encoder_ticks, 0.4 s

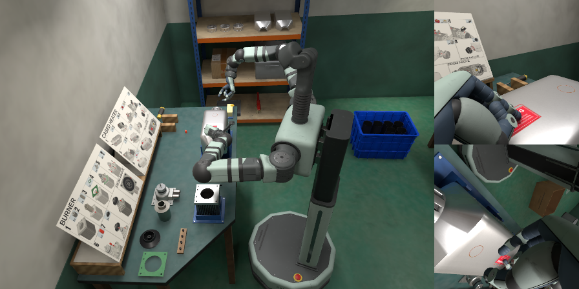R joints 138 50 33 83 41 -67 132, 521 -279 1052, 58 61 -54, -81 31 -50, 11, tips 13 22 105, 13 56 105, 6 36 63, -8 34 56. L joints 91 29 74 118 8 48 -23, 498 -92 986, 18 -78 -60, -97 -4 -23, 0, tips 18 -37 68, 15 -39 104, 5 -37 62, -8 -34 55. Torso joints 717. Base. Camera -80 1054 2060, 32 -66 -68, -92 -38 -7
3621,2616,2422,2994,2514,1282,3553,11,13,22,105,13,56,105,6,36,63,-8,34,56,3086,2374,2885,3388,2136,2594,1785,0,18,-37,68,15,-39,104,5,-37,62,-8,-34,55,717,0,0,2048

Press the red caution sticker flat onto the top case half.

3661,2731,2276,3024,2456,1424,3304,11,13,23,105,13,56,105,5,36,62,-8,34,55,3135,2378,2919,3351,2216,2500,1839,0,18,-37,68,15,-40,104,5,-37,62,-8,-34,55,717,0,0,2048
